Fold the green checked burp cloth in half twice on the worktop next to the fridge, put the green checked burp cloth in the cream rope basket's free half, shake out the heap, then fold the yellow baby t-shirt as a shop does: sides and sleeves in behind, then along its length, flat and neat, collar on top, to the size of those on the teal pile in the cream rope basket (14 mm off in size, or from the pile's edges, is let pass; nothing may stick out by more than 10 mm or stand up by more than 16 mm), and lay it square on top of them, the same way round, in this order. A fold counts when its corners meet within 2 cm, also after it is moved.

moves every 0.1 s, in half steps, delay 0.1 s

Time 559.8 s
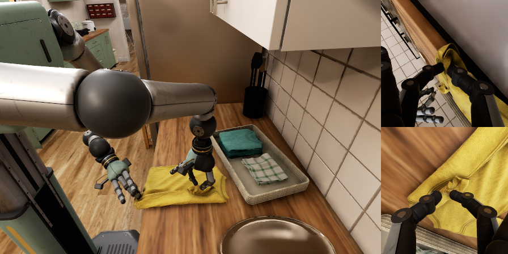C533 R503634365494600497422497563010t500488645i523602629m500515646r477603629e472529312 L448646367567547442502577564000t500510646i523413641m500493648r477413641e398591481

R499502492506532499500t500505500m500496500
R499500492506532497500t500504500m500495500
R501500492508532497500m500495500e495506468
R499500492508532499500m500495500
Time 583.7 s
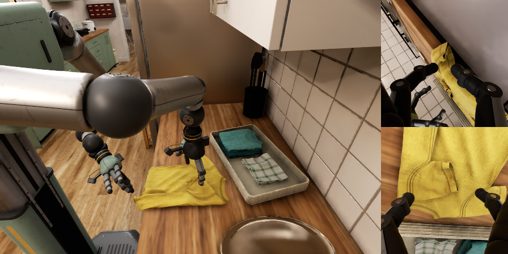C533 R498632379500600500458500591094t500444645i523599632m500554647r477602629e472532317 L439646374567547442502577564018t500519645i523397629m500483646r477397629e392589486

R499498512500504496500t500510500m500490500 L497498510496494502500t500510500m500490500
R500498516502506496500t500510500m500489500 L498498514496492502500t500512500m500489500
R500500522501506494500t500508500m500488500 L496500519494492505500t500512500m500488500
R501500526501508492500t500506500i500504496m500488500 L498500520492490505500t500513500m500488500
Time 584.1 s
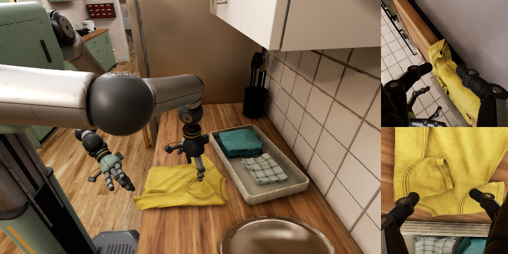C533 R499632382502600500461500592074t500453645i523598633m500544646r477602629e472532319 L438646376568547444498578562039t500529645i523397629m500472646r477397629e391589487

R501500530501510492500t500505500m500488500 L498500522490488505500t500513500m500488500
R501500532501510492500t500506500m500488500 L497502525491488507500m500491500
R501500532501510492500t500508500m500488500 L496502523493488507500
R501500530501510492500t500510500m500488500 L498500522492488505500e497494506
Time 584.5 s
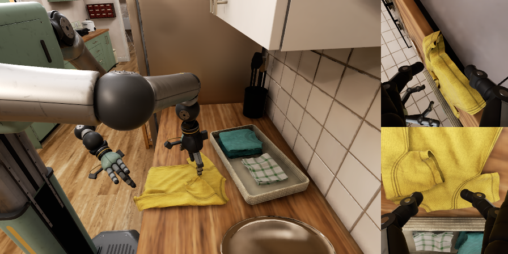C533 R500632389508600500467502594055t500458645i523598633m500530647r477602629e471533324 L438646382570547446489582556064t500541645i523397629m500460646r477397629e388587489

R501500530501510490500t500511500m500495500 L498502522491488507500
R501502528501510490500t500512500m500495500 L498502520491488507500
R501502528501510492500t500512500m500496500 L496502521493486507500
R501502526501510492500t500502499m500497499 L496502521493488507500
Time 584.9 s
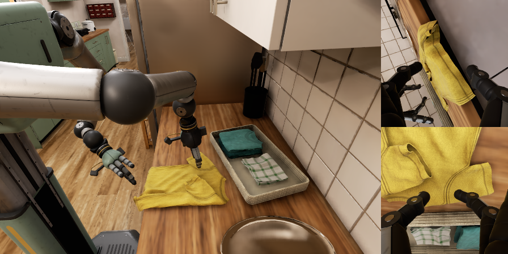C533 R501633396515599500475504597035t500470645i523598633m500522647r477602629e470534330 L438647387573547450480585549067t500543645i523397629m500459646r477397629e387585491

R501502526501510492500t500504499i500503497m500491498r500498502 L496504519491488507500
R501502524501510492500t500503500i500504496m500499500r500500499 L498504518490488505500
R501502524501510492500t500505500i500505496 L498504518492488505500
R501502524501510492500t500505500 L498504516492488505500
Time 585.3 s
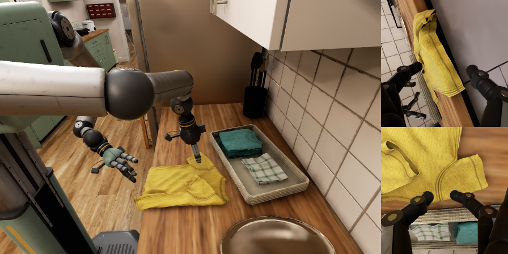C533 R501633402520598499483504598024t500475645i523597634m500516646r477601630e469536336 L438648392575547453471587541067t500543645i523397629m500459646r477397629e384585492

R502504522501508494500t500502500m500498500r500502498 L502504516494490503500
R500504522502508496500t500504499i500501499m500493498r500501499 L504504516494490503500
R500506522504510496500t500501500i500502498m500501500r500504497 L508506515494490503500
R500508522504510496500t500501500 L510506515494492503500
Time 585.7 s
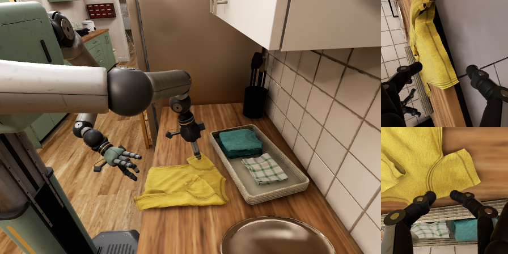C533 R502635408524597498490504599019t500479645i523600631m500514645r477598633e467537342 L439649396577547457466588534067t500543645i523397629m500459646r477397629e383584493

R502508520502508496500i500503497 L512506515494492503500
R502508520502508496500r500504496 L514506515494490503500
R500510520504508496500i500503497r500503497 L518508514494490503500
R500510518504508496500 L517508512494492503500
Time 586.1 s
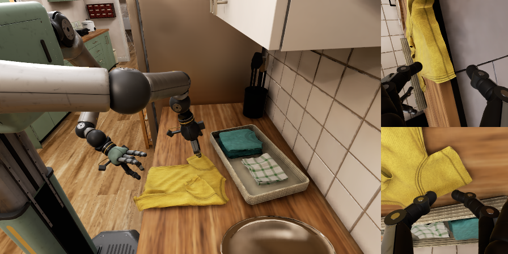C533 R503637413527596498497503600022t500479645i523600631m500518646r477600631e465539348 L442650400579546460462588527067t500543645i523397629m500459646r477397629e382584493

R500510516504508496500r500502498 L517508510494492501500
R500510516502508496500 L517508510494492501500
R499508512502506496500 L515506506496494502500e512502499
R499506510502506496500 L513504505496494502500e512500499
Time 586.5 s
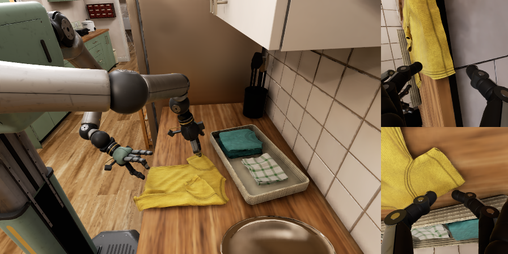C533 R503639417530595498502501600022t500479645i523600631m500519646r477600632e462541352 L446652402581546463460589521067t500543645i523397629m500459646r477397629e383584493

R500502504502504498500 L508502503
R498500502 L504500502
hold
hold
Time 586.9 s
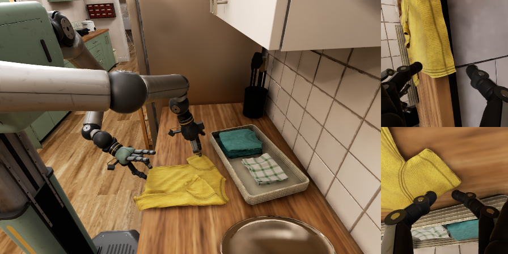C533 R504640418531595498505500600022t500479645i523600631m500519646r477599632e461542355 L448653403581546464458589519067t500543645i523397629m500459646r477397629e384584493

hold
hold
hold
R498498496
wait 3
R498502496
R498508496
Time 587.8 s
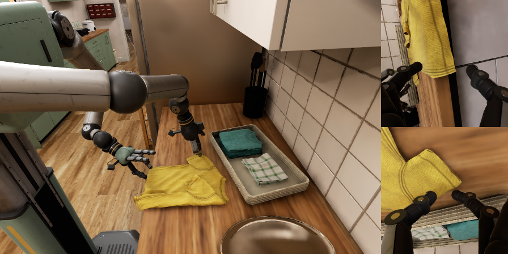C533 R504640418531595498505500600022t500479645i523600631m500519646r477599632e461542354 L448653403581546464458589519067t500543645i523397629m500459646r477397629e385584493

R498512496
R498514498
R498514496
R498510496
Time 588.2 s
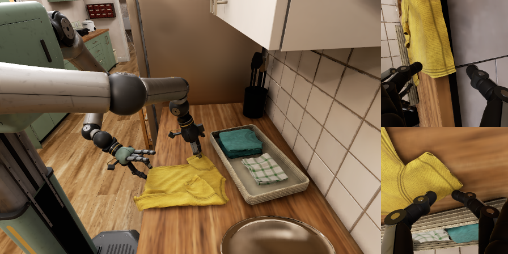C533 R504643418531595498505500600022t500479645i523600631m500519646r477599632e460544355 L448653403581546464458589519067t500543645i523397629m500459646r477397629e384584493

R498506496
R498504498
R498502498
hold
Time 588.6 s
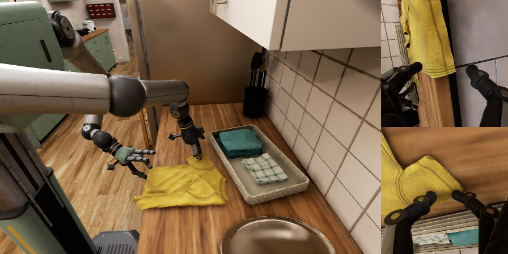C533 R504645417531595498505500600022t500479645i523600631m500519646r477599632e459545355 L448653403581546464458589519067t500543645i523397629m500459646r477397629e384584493

hold
R498500496
R500502496
R500504498
R498506498
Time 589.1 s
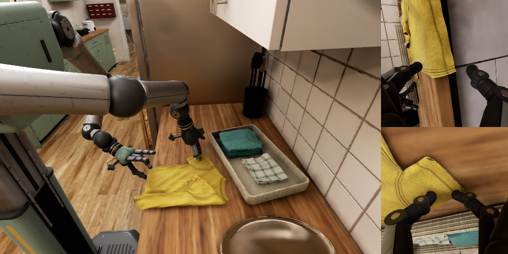C533 R504646417531595498505500600022t500479645i523600631m500519646r477599632e459546355 L448653403581546464458589519067t500543645i523397629m500459646r477397629e385584493

R498506498
R500504498
R500504498
L500500498
